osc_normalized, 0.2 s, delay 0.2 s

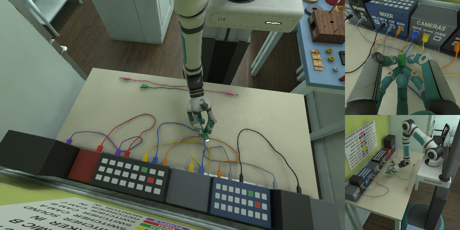R 531 -42 88, 75 34 -57, -19 -72 -67, 21, tips 0 -28 146, 27 -9 147, 4 6 145, 12 -17 93, -9 -3 144. Base. Camera 762 -85 735, -39 -15 -91, -21 97 -7

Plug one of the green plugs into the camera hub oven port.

[0.175, -0.143, -0.015, -0.008, -0.010, -0.205, 0.75, 0.000, 0.000, 0.000, 0.000, 0.000, 0.000, 0.000, 0.000, 0.000, 0.000, 0.000, 0.000, 0.000, 0.000, 0.000, 0.000, 0.000, 0.000]
